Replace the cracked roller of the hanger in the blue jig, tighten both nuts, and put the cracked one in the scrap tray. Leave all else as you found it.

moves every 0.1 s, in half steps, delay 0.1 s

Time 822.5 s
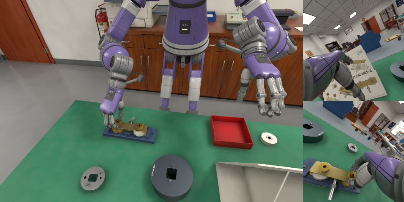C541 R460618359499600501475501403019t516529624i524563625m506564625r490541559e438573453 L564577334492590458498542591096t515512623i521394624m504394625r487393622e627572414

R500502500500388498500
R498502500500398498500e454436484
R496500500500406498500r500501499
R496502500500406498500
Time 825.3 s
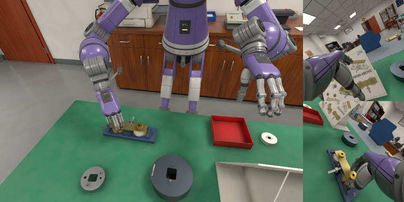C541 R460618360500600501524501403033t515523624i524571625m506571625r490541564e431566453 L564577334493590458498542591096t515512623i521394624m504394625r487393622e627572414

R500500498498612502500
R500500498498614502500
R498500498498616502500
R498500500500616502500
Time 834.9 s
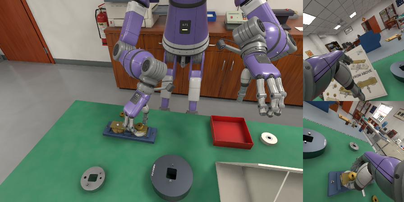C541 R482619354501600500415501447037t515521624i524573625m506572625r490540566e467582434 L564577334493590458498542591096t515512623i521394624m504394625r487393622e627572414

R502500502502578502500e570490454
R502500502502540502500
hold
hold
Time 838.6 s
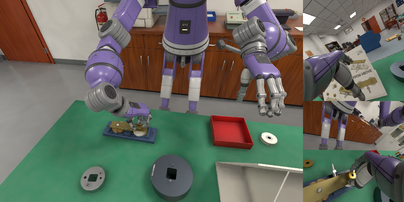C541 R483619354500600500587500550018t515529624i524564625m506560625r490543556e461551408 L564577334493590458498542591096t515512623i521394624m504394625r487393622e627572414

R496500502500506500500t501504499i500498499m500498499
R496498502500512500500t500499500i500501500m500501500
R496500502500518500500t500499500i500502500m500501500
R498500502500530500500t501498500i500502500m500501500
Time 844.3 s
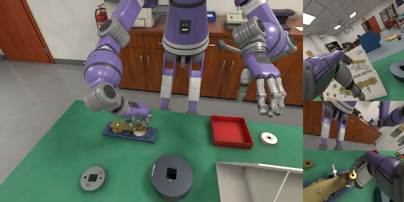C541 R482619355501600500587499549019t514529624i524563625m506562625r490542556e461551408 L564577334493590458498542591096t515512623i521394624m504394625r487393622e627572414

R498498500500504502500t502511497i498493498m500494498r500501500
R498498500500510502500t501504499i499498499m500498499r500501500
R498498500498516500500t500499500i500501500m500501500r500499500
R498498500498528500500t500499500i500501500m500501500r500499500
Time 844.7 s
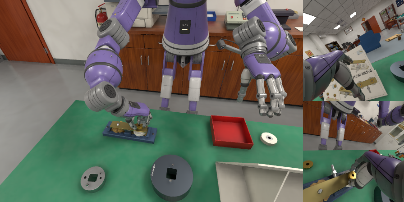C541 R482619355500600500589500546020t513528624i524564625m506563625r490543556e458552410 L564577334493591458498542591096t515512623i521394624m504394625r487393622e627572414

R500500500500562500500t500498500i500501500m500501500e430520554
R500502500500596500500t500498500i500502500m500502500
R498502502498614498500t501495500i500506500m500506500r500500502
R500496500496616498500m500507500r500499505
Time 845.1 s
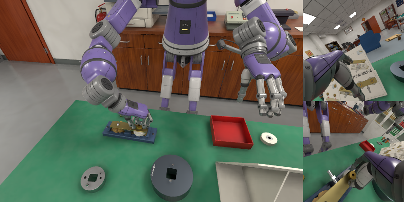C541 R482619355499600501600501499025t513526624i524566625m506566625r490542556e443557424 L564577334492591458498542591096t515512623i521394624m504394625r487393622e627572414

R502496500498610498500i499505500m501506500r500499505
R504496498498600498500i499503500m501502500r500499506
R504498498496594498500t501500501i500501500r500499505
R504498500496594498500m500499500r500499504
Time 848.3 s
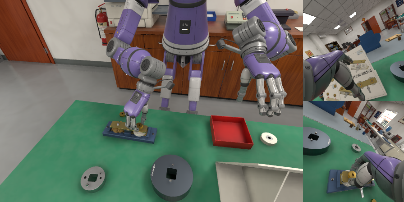C541 R482619355499600500449500414019t516530624i524565625m506563625r490540561e451576438 L564577334492590458498542591096t515512623i521394624m504394625r487393622e627572415

R500500500502382498500r500500497e410444528
R502500500500380498500
R502502500500386498500r500501498e438428492
R502502500502394496500
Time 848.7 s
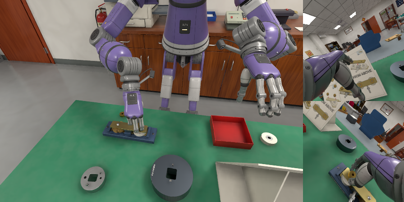C541 R482619355498600500531501405019t514530624i524565625m506563625r490540558e435564441 L564577334493590458498542591096t515512623i521394624m504394625r487393622e627572414

R498502500502406496500
R498502500500410498500m500493497r500501499
R498502500500410500500
R500502500502408498500
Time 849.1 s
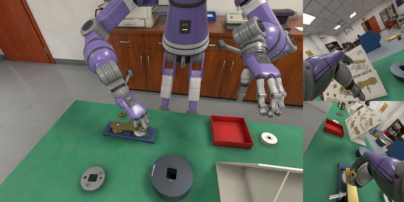C541 R482619355499600500583501444019t515531624i524565625m506564625r490542557e435557433 L564577334493590458498542591096t515512623i521394624m504394625r487393622e627572414

R500500500502398498500i498490497r500501499
R500502502502390500500
R502502502502384500500
R502502502502388500500
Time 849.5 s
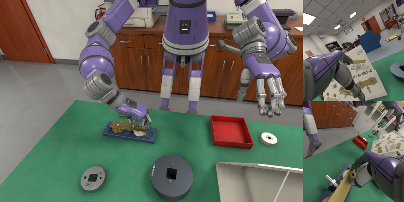C541 R482619354500600500598500518019t514531624i523565625m506564625r490543556e449554417 L564577334493590458498542591096t515512623i521394624m504394625r487393622e626572414

R500500502502426500500
R500500502502468502500
hold
hold
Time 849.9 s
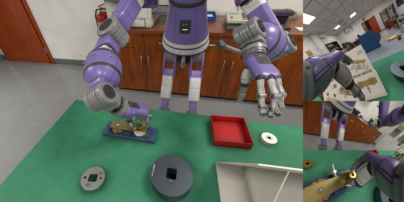C541 R482619354501600500587499549019t514530625i523565625m506563625r490543556e461550408 L564577334493591458498542591096t515512623i521394624m504394625r487393622e626572414

R500500502500504502500t502514496i499492498m500495498
R500500502500508500500t501505498i500497499m500498499
R500500502500516500500t500499500i500501500m500501500
R500500502500528500500t500499500m500501500
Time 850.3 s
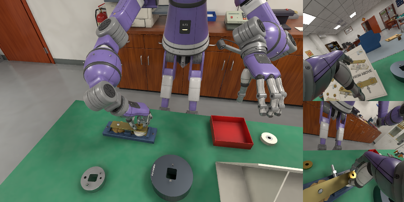C541 R482619354500600500590500544021t513528624i524565625m506564625r490543556e458551409 L564577334493591458498542591096t515512623i521394624m504394625r487393622e627572414

R498500500500562502500t501499500i500503500m500502500e430518552
R498502500500596502500t501499500i500503500m500502500
R498500502498614500500t501495500i500505500m500505500r500500501
R500498500496614498500t501494500i500505500m500506500r500498505
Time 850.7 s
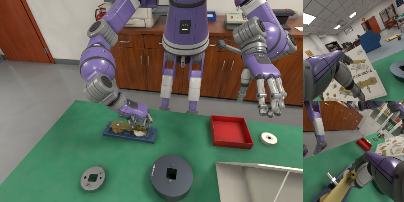C541 R482619355498600501599502488027t514526625i523569625m506568625r490543556e442556423 L564577334492590458498542591096t515512623i521394624m504394625r487393622e627572414

R500498500498606498500t501496500i500503500r500497506e438504576
R502498500498598498500m500502500r500498506e456504562
R502498500496592498500m500499500r500500505
R504498500496590498500r500500504
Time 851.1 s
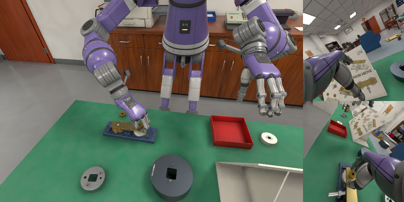C541 R482619355499600502567502426035t515522625i524572625m506572625r490540563e433557436 L564577334492591458498542591096t515512623i521394624m504394625r487393622e627572414

R504496500496590498500
R504498500498596500500
R502498498498608500500
R500496496496616500500
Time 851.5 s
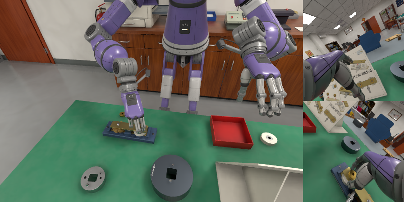C541 R482619355500600502503502400035t515522625i524572625m506571625r490540566e437566440 L564577334493590458498542591096t515512623i521394624m504394625r487393622e627572414

R500496498496618502500
R502498498498616502500
R502500500500618502500e602536450
R502500500500616502500
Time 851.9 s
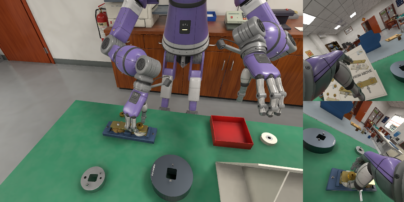C541 R482619355501600500428501431035t515522625i524572625m506571625r490540566e456576434 L564577334493590458498542591096t515512623i521394624m504394625r487393622e626572414

R502498500500612502500
R504498502500576502500
R502498502500534502500
hold
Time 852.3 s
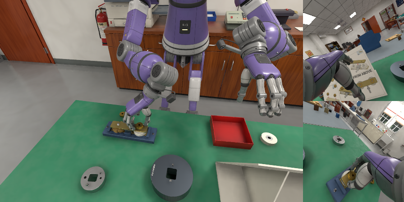C541 R482619355501600500402500480035t515522625i524572625m506571625r490540566e471578426 L564577334493590458498542591096t515512623i521394624m504394625r487393622e626572414

R500500500
Rt500502500i500499500m500499500
Rt500506500i500496500m500495500
R500500500500496500500
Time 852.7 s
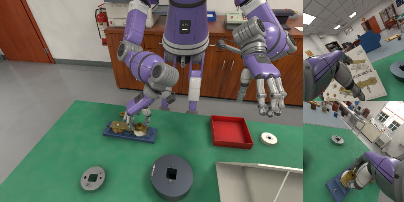C541 R482619355500600500402500480031t515524625i524570625m506569625r490540566e471578426 L564577334493590458498542591096t515512623i521394624m504394625r487393622e627572414

Rt500505500i500496500m500495500
R498500500500496500500t500501500i500496500m500495500
R500500500500494500500i500496500m500495500
R500502500500494500500i500496500m500495500
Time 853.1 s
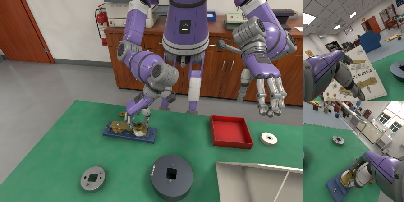C541 R482618355500600500403500476023t515526625i524565625m506564626r490540566e470578427 L564577334493590458498542591096t515512623i521394624m504394625r487393622e627572414

R500502500500492500500i500496500m500500499
R500500500500486500500i500496500m500501499
R500500500500454500500t500505499i500499500m500497499e452496520
R500500500502414500500t501512497i499497498m500493498r500500498
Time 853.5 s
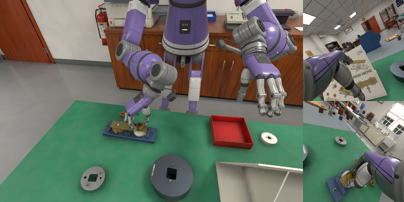C541 R482619354500600500408500461022t515526625i524563626m506564625r490540566e465578429 L564577334492591458498542591096t515512623i521394624m504394625r487393622e627572414

R498500500502392500500t501515496i499495498m500492498r500500497
R500500500500382500500t501516496i499493498m500493498r500500497e396470552
R500500500500382498500t500517495i499492498m500493498r500500497
R500500500500382498500t500517495i499491497m500493497r500500497
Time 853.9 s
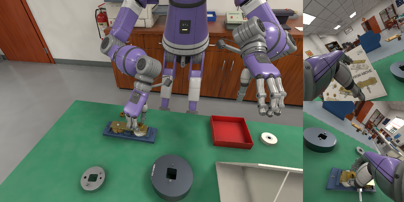C541 R482619355499600501465500406019t516528624i524564625m506561625r490540562e445572438 L564577334492590458498542591096t515512623i521394624m504394625r487393622e627572414

R500500500500386498500r500500497
R502502502502388498500m500492497r500500497e440430498
R500500502502398498500
R498500502502408496500r500501498
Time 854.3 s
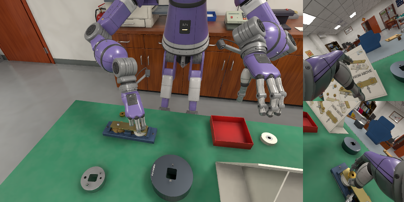C541 R482619355499600501542501409019t515529624i524564625m506562625r490540559e433559439 L564577334493590458498542591096t515512623i521394624m504394625r487393622e627572415

R498502502502412498500
R498502500500414498500
R498502500502410498500r500501499
R500500502502406498500
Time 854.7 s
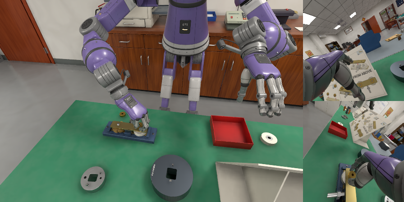C541 R482619354500600500588500452019t516529624i524564625m506562625r490541557e435555431 L564577334493590458498542591096t515512623i521394624m504394625r487393622e627572415

R500500502502396500500
R500502502502388500500r500501499
R500502502502384500500
R500500502500404500500
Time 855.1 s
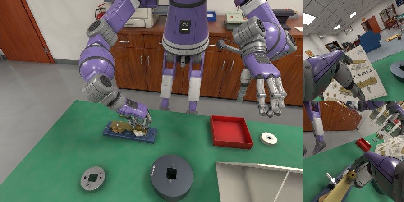C541 R482619354501600500596499529019t515529624i524564625m506562625r490543556e453552413 L564577334493590458498542591096t515512623i521394624m504394625r487393622e626572414

R500500502500450502500
R498500502
hold
hold
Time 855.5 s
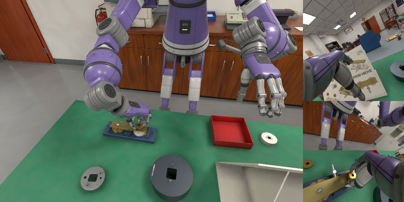C541 R482618355500600500587500549019t515529624i524563625m506562625r490543556e460550408 L564577334493590458498542591096t515512623i521394624m504394625r487393622e627572415

R498500500500504500500t501514496i499493498m500493497
R498500500500508500500t500506499i499497499m500497499
R498500500500516500500t500499500i500501500m500501500
R498500500500528502500t500499500m500501500e460506522
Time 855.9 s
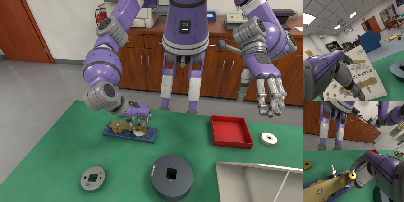C541 R482618355500600500589500545021t514527624i524564625m506563625r490543556e458551409 L564577334493590458498542591096t515512623i521394624m504394625r487393622e627572415

R498500500500562502500t501499500i500502500m500501500
R498500500500596500500t501498500i500502500m500502500
R498500500498616498500t501496500i500505500m500504500
R500498500498616500500i500505500m500507499r500498505e418508590
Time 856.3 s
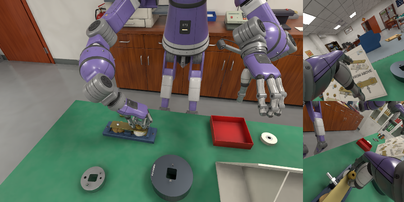C541 R482619355499600501599501488028t515525624i524567625m507567626r490543556e442555423 L564577334492590458498542591096t515512623i521394624m504394625r487393622e627572414

R500496500498606498500i500504500m500507499r500499505
R504496500496596498500m500503500r500499505
R504498500496586498500r500499505e474510546
R504498500496584498500r500499505
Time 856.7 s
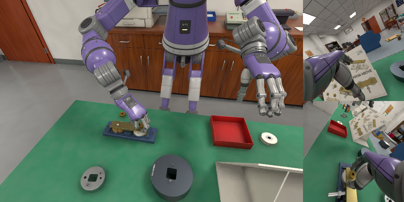C541 R482619355498600501567502426034t515522624i524571625m507572625r490541562e432555435 L564577334492591458498542591096t515512623i521394624m504394625r487393622e627572414

R502498500496584498500
R504498498498594498500
R504498498498604500500
R502498498498614500500
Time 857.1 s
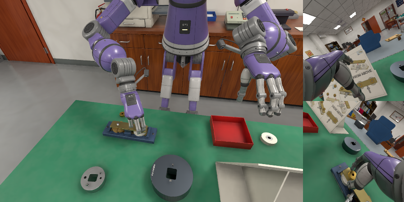C541 R482619355500600502507502400034t515522624i524571625m507572625r490540566e436564439 L564577334493590458498542591096t515512623i521394624m504394625r487393622e627572414

R500496498496616502500
R502498500498616502500e586548462
R502500500500618502500
R502498498500616502500
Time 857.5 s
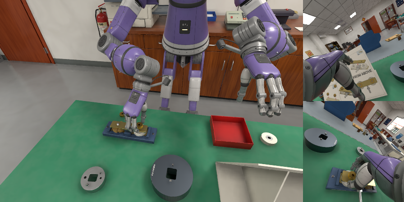C541 R482618354501600500431500428034t515522624i524571625m507572625r490540566e452574433 L564577334493590458498542591096t515512623i521394624m504394625r487393622e626572414

R504500500500616502500e606516444
R504500502500586502500
R504498502502542502500
hold
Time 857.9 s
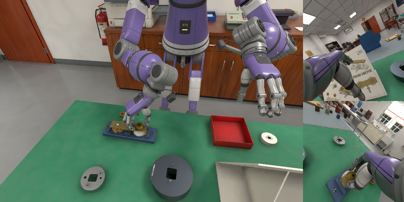C541 R482618355500600500402500480034t515522624i524571625m507572625r490540566e468576425 L564577334493591458498542591096t515512623i521394624m504394625r487393622e626572414

R500500500
R500502500500500500500t500501500m500499500
R500500500500498500500t500505500i500496500m500495500
Rm500495500
